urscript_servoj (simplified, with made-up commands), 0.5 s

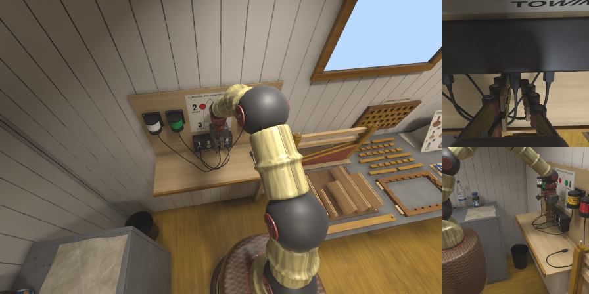R joints -6 25 24 83 0 47 7, 663 67 112, 2 0 -100, -1 -100 0, 16. Torso joints 320. Camera 55 178 876, 62 -12 -77, -19 -98 0
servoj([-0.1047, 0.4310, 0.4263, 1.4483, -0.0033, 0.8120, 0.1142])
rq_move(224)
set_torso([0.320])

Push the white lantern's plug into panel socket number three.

servoj([-0.1015, 0.4661, 0.4123, 1.4076, -0.0028, 0.8331, 0.1106])
rq_move(242)
